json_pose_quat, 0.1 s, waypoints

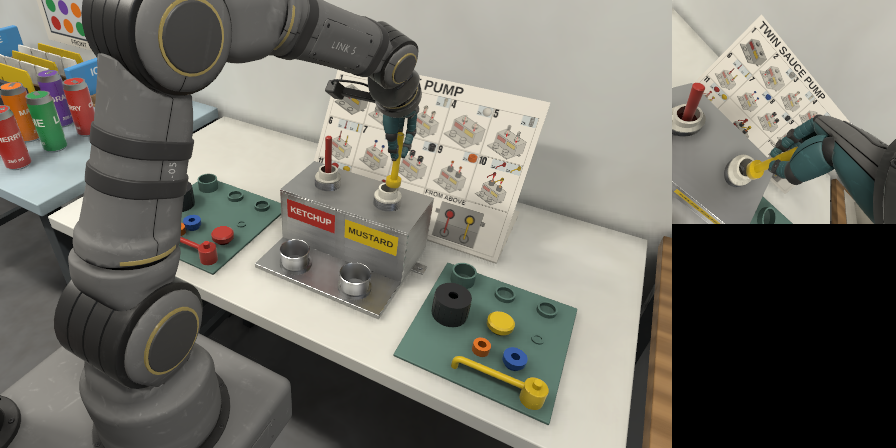R 547 -61 219, 0 0 -100, 100 0 0, 3, tips 13 30 104, 20 45 105, 4 46 105. Base. Camera -136 -322 616, 70 38 -60, 49 -87 2
{"arm": {"position": [0.547, -0.061, 0.219], "rotation": [0.002, 0.708, 0.707, -0.001], "gripper": 0.003, "thumb": [0.013, 0.030, 0.104], "index": [0.020, 0.045, 0.105], "middle": [0.004, 0.046, 0.105]}, "base": [0.000, 0.000, 0.000]}

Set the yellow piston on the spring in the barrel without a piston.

{"arm": {"position": [0.547, -0.052, 0.217], "rotation": [0.003, 0.704, 0.711, 0.001], "gripper": 0.000, "thumb": [0.015, 0.046, 0.098], "index": [0.018, 0.037, 0.102], "middle": [0.004, 0.037, 0.100]}, "base": [0.000, 0.001, 0.000]}
